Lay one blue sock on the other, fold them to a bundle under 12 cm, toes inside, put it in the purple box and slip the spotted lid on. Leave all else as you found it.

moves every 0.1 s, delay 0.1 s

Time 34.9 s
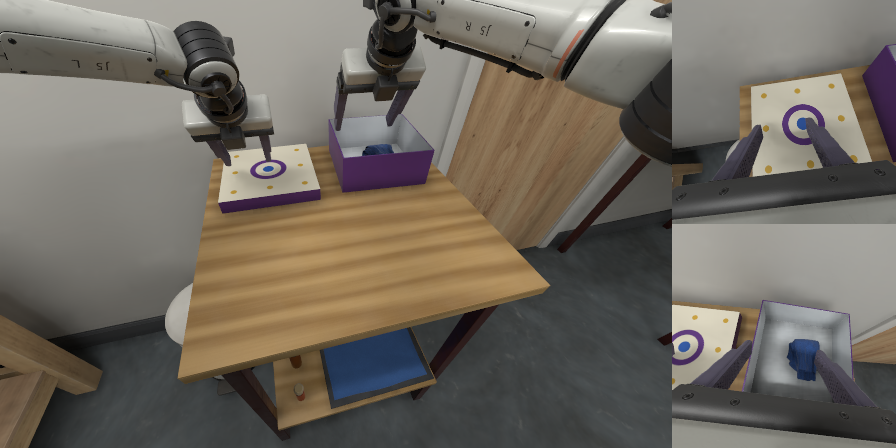C544 R513562393490582556598500518100e569515299 L450574378486580559597500523062e409502286 E500544

R462499485507497502460 L467498488511500503460e462514481
R466504487506497501460e492495499 L471499491511500503500e468515483
R472511491505498501461 L476502495509500502500e475516487
R481521497 L483506499505500502500e484515493
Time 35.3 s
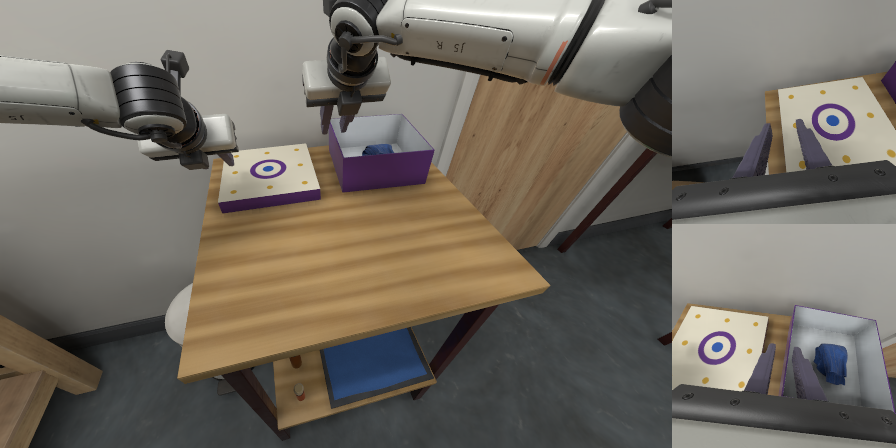C544 R497562387486576563598500522020e566513298 L436573373484568572597500523040e392507278 E500544

R490530502 L490509503502500501500e492513499
R496534506 L495510506
R498532506 L498509506
R499520504 L500506504
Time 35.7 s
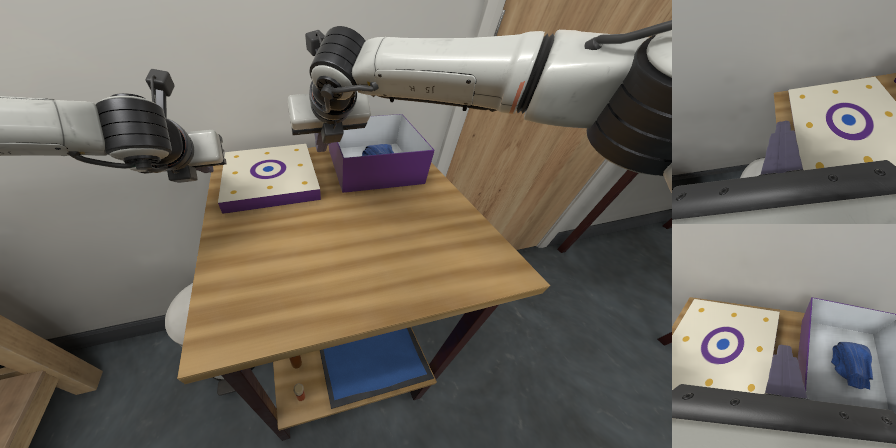C544 R491574387485575565597500522000e563518300 L431577374483564575597500523000e388513277 E500544

R500507501
hold
hold
R500510505 L499510504
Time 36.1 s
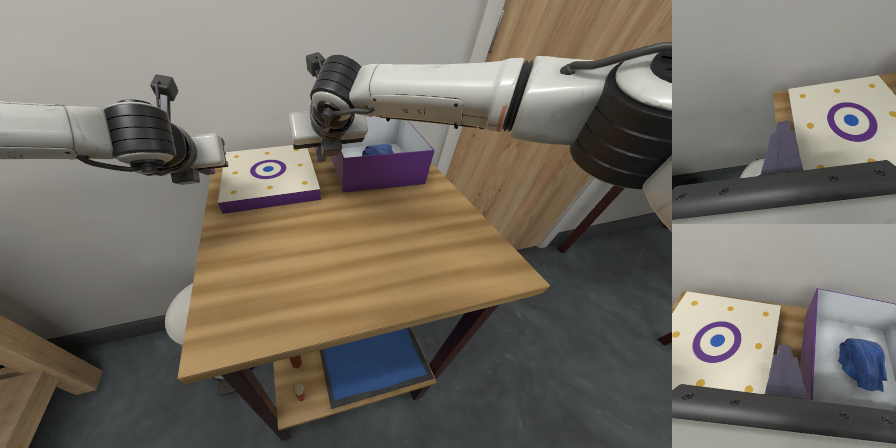C544 R491579388485574565597500522000e562521301 L431578375483564575597500523000e388513278 E500544

R498520510 L498520509
R498523509 L498523509
R498517506 L499518506
R496510502 L503511503
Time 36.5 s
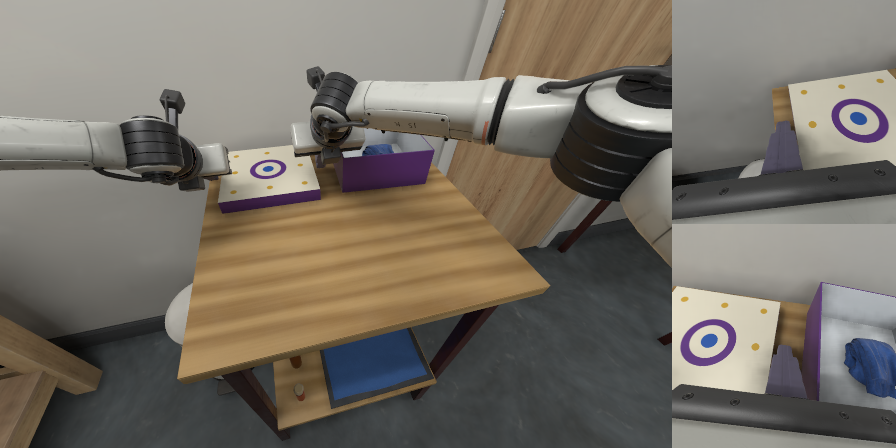C544 R490586391485575565597500522000e559525301 L430585378483564575597500523000e389516280 E500544

R494506500 L505506502
R492502499 L507502502
R492500498 L508500502
R495500498 L506500501
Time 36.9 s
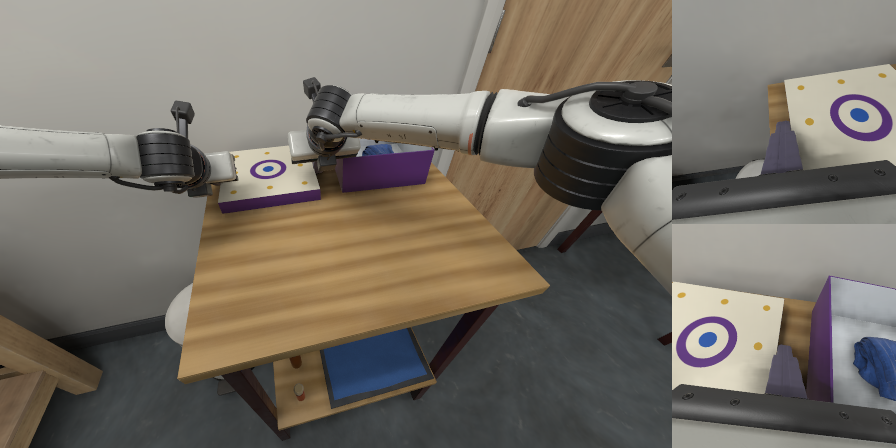C544 R488589391485575565597500522000e557527302 L432588379482564575597500523000e391518282 E500544

hold
hold
R494495498 L505495500
R495489498 L505489500
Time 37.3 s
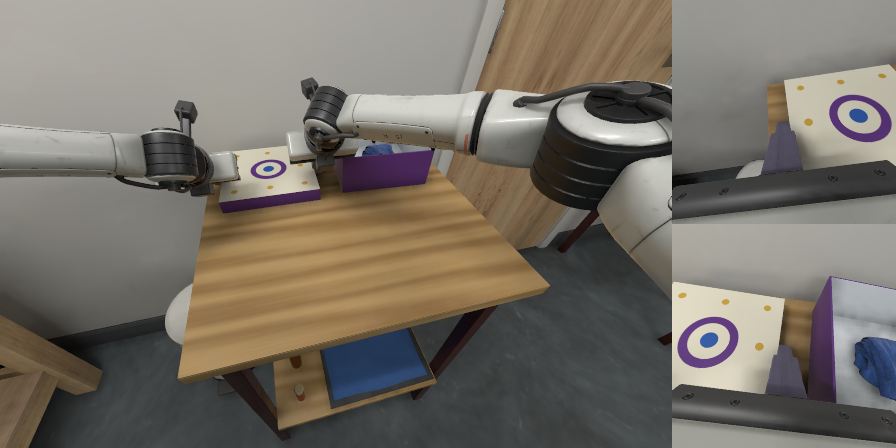C544 R488589391486575565598499522000e556527302 L432588379482564574597501523000e392518283 E500544

R495479498 L505479500
R495472497 L505471500
R495466497 L505465501
R495463498 L505463501
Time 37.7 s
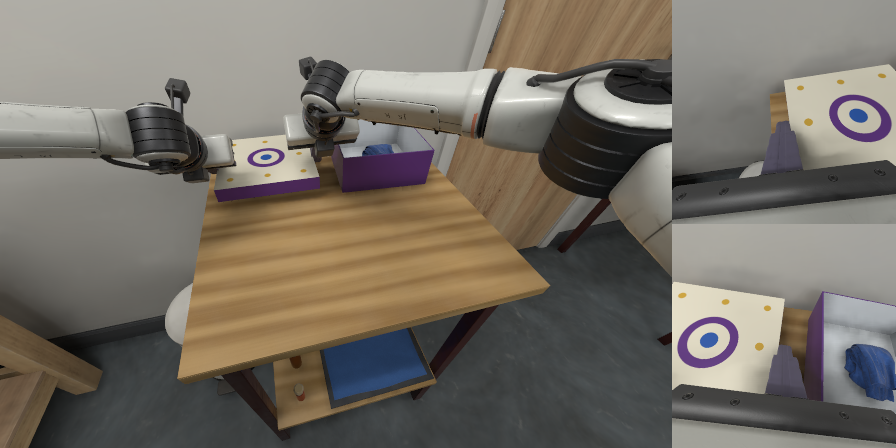C544 R488579391486574565598499522000e556524301 L432579379482564574597501523000e391515281 E500544

R494465498 L504465500
R495470497 L505469500e502485494
R498476498 L507475501
R502483500 L511482503
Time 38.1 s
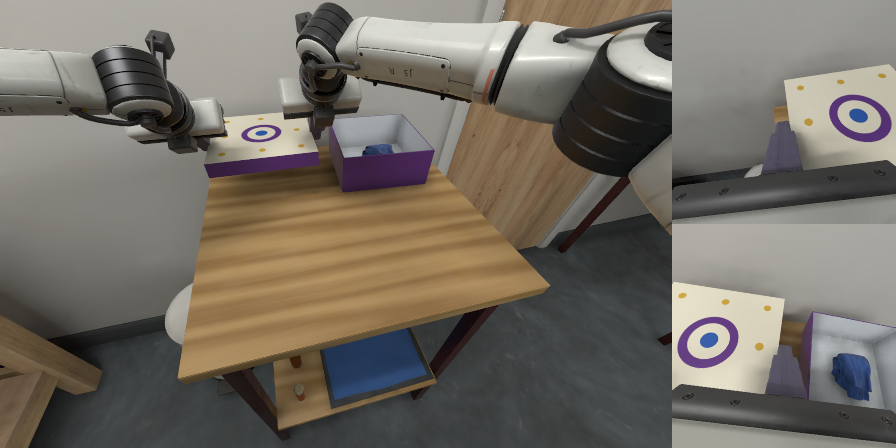C544 R488565391486574565598499522000e556517300 L432565379482564574597500523000e391509278 E500544

R508491502 L518490505500501500500
R514496503499500501500 L524494506499501500500
R521498504499500502500 L531496508499502500500
R526498505499500502500 L536497509499502500500
